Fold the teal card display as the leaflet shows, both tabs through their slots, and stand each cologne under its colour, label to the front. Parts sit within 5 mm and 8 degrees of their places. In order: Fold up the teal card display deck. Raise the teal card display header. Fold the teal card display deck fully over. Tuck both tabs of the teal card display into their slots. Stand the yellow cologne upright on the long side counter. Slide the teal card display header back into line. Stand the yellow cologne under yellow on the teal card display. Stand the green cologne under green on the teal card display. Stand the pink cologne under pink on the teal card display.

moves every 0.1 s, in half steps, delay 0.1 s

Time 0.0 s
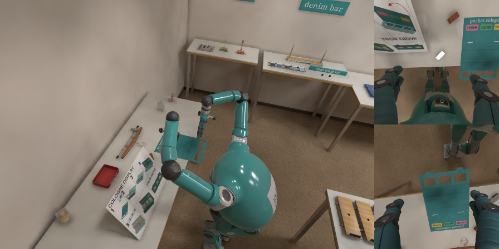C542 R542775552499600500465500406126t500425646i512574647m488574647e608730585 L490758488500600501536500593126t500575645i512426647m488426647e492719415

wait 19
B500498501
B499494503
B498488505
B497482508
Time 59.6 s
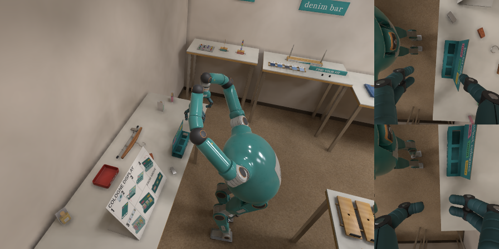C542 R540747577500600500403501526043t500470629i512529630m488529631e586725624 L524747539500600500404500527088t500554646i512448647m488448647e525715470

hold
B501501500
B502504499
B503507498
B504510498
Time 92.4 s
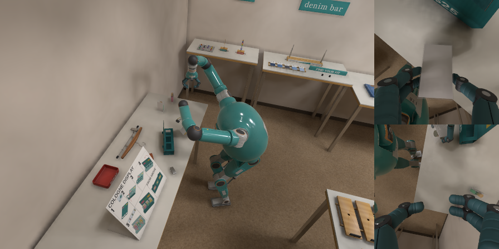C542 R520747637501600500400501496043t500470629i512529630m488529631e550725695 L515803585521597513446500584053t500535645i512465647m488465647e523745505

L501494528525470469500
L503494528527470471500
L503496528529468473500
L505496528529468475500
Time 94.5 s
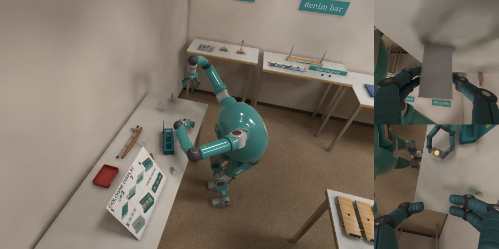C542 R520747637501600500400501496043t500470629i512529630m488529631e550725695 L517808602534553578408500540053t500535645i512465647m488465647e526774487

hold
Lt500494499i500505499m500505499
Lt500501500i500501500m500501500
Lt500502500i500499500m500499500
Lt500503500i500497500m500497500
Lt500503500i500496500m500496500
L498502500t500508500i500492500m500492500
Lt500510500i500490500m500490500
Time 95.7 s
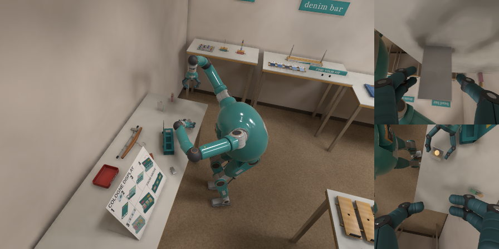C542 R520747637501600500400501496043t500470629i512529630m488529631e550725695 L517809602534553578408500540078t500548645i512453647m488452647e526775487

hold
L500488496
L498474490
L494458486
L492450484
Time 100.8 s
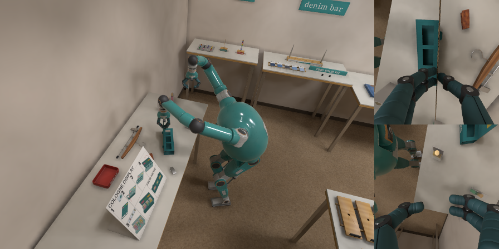C542 R520747637501600500400501496043t500470629i512529630m488529631e550725695 L471784561500600500400500492000t500509646i512493647m488494647e527734511

Li500510496
L508494500500502500500t500488494
L518488497500506500500
L534490495500512500500m500510496
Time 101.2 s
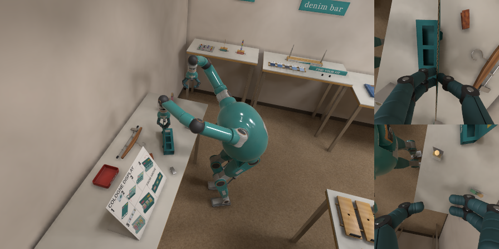C542 R520747637501600500400501496043t500470629i512529630m488529631e550725695 L472784561500600500400500493000t500508645i512494646m488495646e527734510

L548496495500516500500e517482463
L554500492500518500500e519484459
L556500492500520500500e519486461
L556502492500520498500
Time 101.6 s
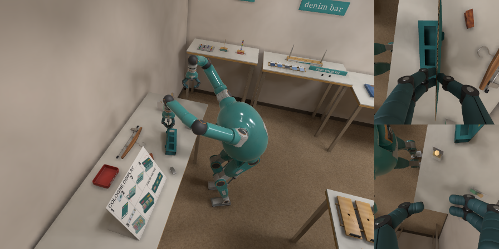C542 R520747637501600500400500496043t500470629i512529630m488529631e550724695 L481783560500600500400500504000t500508645i512494647m488495647e530731503

L554500494500520498500
L554500494500520498500
L552502494500518498500
L538508495500512500500
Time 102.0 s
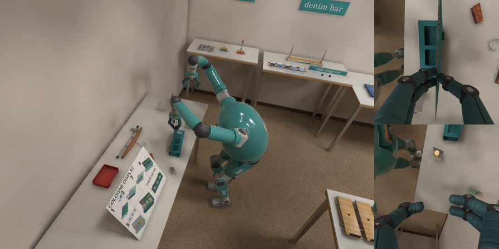C542 R520747637501600500400501496043t500470629i512529630m488529631e550724695 L493783559500600500402500519000t500508645i512494647m488495647e534729496

L518512497500506500500
L506510500
hold
L500504500500500498500
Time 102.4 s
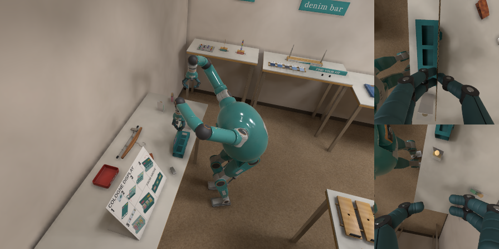C542 R520747637501600500400501496043t500470629i512529630m488529631e550724695 L498784558500600500403500525000t500508645i512494646m488495647e535729493

hold
L500504500500500500500t500491496i500507497m500508497
L500502500t500497499i500502499m500503499
Lt500501500i500499500m500499500
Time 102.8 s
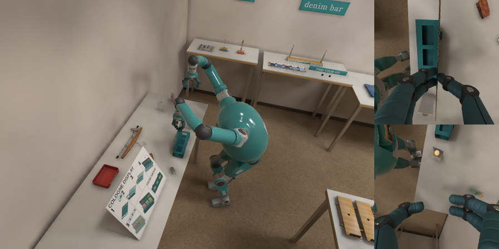C542 R520747637501600500400501496043t500470629i512529630m488529631e550724695 L498784558500600500403500525000t500509645i512494646m488495647e535729493

Lt500502500i500498500m500498500
Lt500503500i500497500m500496500
Lt500504500i500496500m500496500
Lt500508500i500491500m500490500
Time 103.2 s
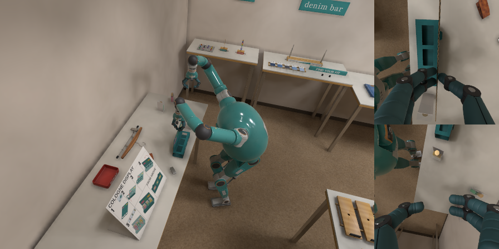C542 R520747637501600500400501496043t500470629i512529630m488529631e550724695 L498785558500600500403500525003t500512645i512492647m488492647e535729493

Lt500506500i500492500
L500498500t500501500i500497500m500497500
L500488500t500506500i500492500m500492500
L500474500t500514500i500484500m500485500
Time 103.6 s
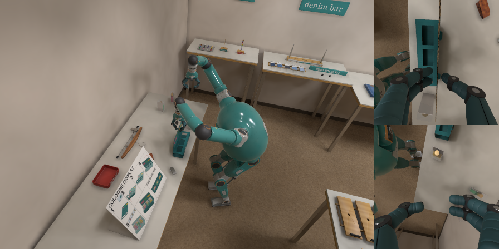C542 R520747637501600500400501496043t500470629i512529630m488529631e550724695 L498784558500600500403500525016t500517645i512485647m488484647e535729493

L500458500t500522500i500477500m500477500
L500448502t500526500i500474500m500474500
L511458528500504500500t500523500i500476500m500476500
L526476561500506500500
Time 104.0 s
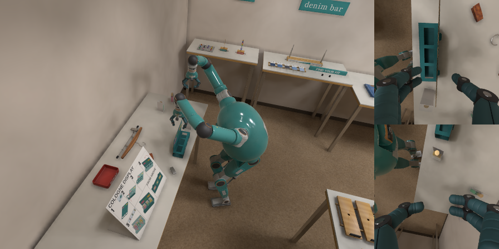C542 R520747637501600500400501496043t500470629i512529630m488529631e550724695 L499775559500600500403500525066t500543646i512459647m488459647e536727494

L534490585500508500500m500492499e492478562
L541496595500510500500
L543500597500510500500
L541500597500508500500
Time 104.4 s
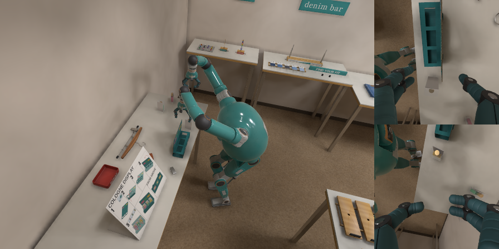C542 R520747637501600500400501496043t500470629i512529630m488529631e550725695 L507773578500600500405500532088t500553646i512448647m488448647e535722506

L539506595500508500500
L539512593500510500500
L534534577500508500500
L526556555502506500500
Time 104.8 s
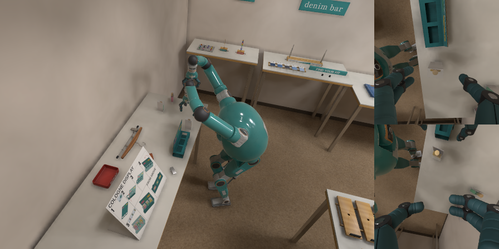C542 R520747637501600500400501496043t500470629i512529630m488529631e550725695 L515775598500600499408501538088t500553646i512447647m488448646e533721524

L513556530
L504542514
L502524506
hold
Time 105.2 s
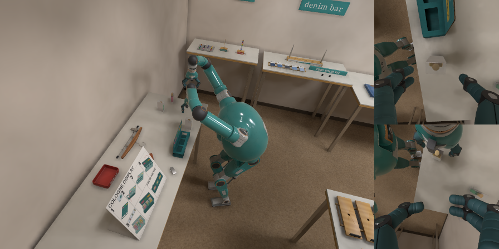C542 R520747637501600500400501496043t500470629i512529630m488529631e550725695 L518786604500600500408500540088t500553646i512447647m488448646e531725530

hold
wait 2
L500510500t500497500i500502500m500503500e502496502
L502522502t500496500i500501500m500502500
L504532502t500493500i500504500m500505500
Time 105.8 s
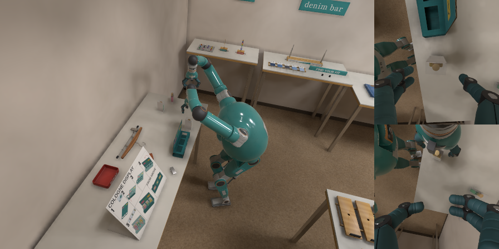C542 R520747637501600500400501496043t500470629i512529630m488529631e550724695 L518787604500600500408500540088t500553646i512448647m488448646e531725530

L502542502t500497500i500504500m500505500
L502542500i500504500
L502536500t500499500i500504500
L502528500t500502500i500501500m500502500
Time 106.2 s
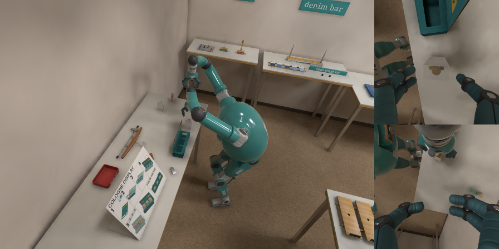C542 R520747637501600500400501496043t500470629i512529630m488529631e550724695 L519795605500600500408500540078t500548646i512452647m488453646e529728531

L500522500t500497500i500504500m500505500
L500514500t500501500i500501500m500502500
Lt500495500i500504500m500504500
L500500500t500500499i500499500m500498500
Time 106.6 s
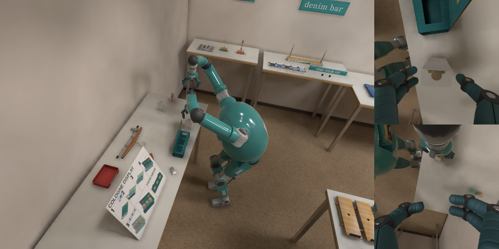C542 R520747637501600500400501496043t500470629i512529630m488529631e550724695 L519800605500600500408500540074t500547646i512455647m488456646e528730531

Lt500497500i500504500m500504500
Lt500496500i500505500m500505500
Lt500495500
Lt500495500i500505500m500505500
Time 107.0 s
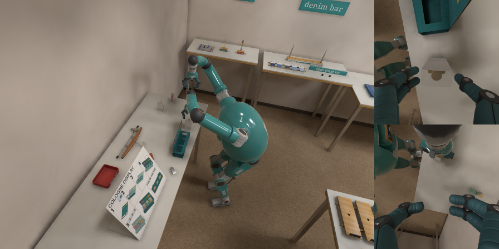C542 R520747637501600500400501496043t500470629i512529630m488529631e550724695 L519800605500600500408500540066t500543646i512459647m488460646e528730531

Lt500495500i500505500m500505500
Lt500495500i500505500m500505500
Lt500495500i500505500m500505500
Lt500499500i500505500m500499500
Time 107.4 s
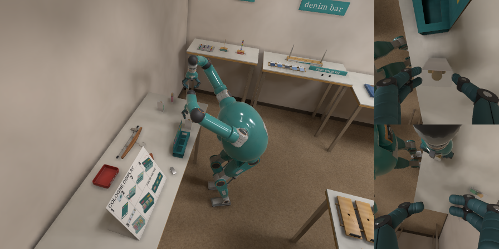C542 R520747637501600500400501496043t500470629i512529630m488529631e550724695 L519800605500600500408500540056t500538646i512464647m488465647e528730531

Li500501500m500501500
Lt500495499i500503499m500504499
Lt500491498i500506499m500507499
Lt500489498i500508499m500508499
hold
Lt500489499i500508499m500508499
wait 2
L500486500
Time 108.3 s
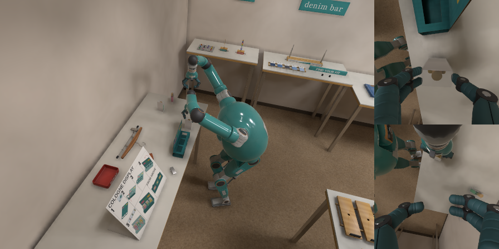C542 R520747637501600500400501496043t500470629i512529630m488529631e550724695 L519800605500600500408500540053t500536646i512465647m488465646e528730531

L500470500
L500448496498506502500
L500436488498514502500
L499442468498534504500
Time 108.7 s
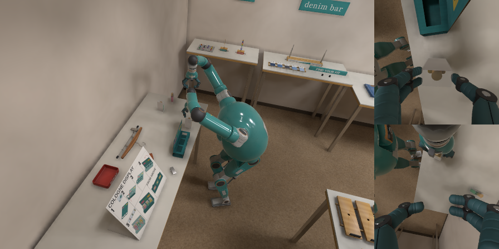C542 R520747637501600500400501496043t500470629i512529630m488529631e550724695 L519794605500600500409500541053t500536646i512465647m488465646e529728531

L498460446496556508500
L498472434496570510500
L498478432496572510500e506498430
L500482432498572510500e508502424
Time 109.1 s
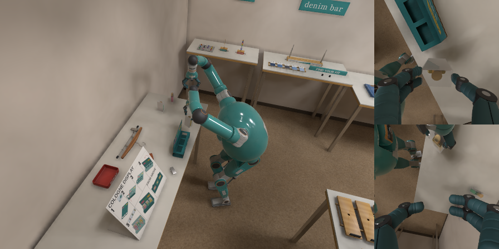C542 R520747637501600500400501496043t500470629i512529630m488529631e550724695 L518784594494600499430496572053t500536646i512465647m488465646e531725520

L500480432498574510500e510508418
L498480432500574510500e513514414
L498482432502572510500e517520411
L498480434504570508500e521526409
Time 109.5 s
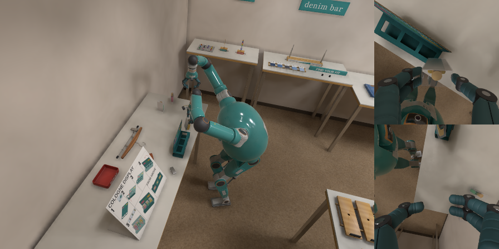C542 R520747637501600500400501496043t500470629i512529630m488529631e550725695 L518780580486599504479493597053t500536646i512465647m488465646e533727502

L496486442504562506500e522526421
L487512468504538504500e507530454
L478536495e492528486
L480542505e486524502
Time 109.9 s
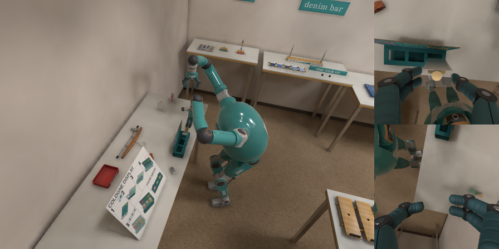C542 R520747637500600500400500496043t500470629i512529630m488529631e550724695 L516778568484598514521489597053t500536646i512465647m488465646e536732486

L492530502498500500500e492512502
L500514500
hold
hold
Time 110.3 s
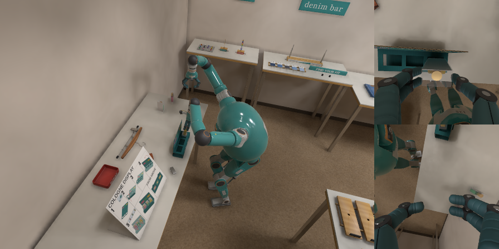C542 R520747637501600500400501496043t500470629i512529630m488529631e550724695 L514785568484598514522490597053t500536646i512465647m488465646e535736487

hold
L494504500
L490506500500502500500
L492510500
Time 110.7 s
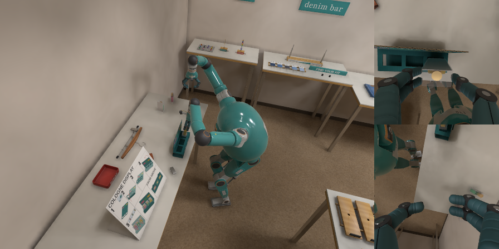C542 R520747637501600500400501496043t500470629i512529630m488529631e550724695 L513785568484598514522490597053t500536646i512465647m488465646e534736487

L498510500
L502508498
L504506496
L504504494
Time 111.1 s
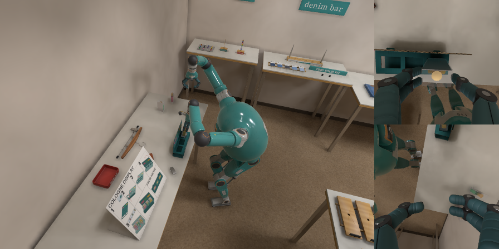C542 R520747637501600500400501496043t500470629i512529630m488529631e550724695 L512787568484598514523490597053t500536646i512465647m488465646e534737487

L504502494
L504500494
L504502496
L500506500498500498500
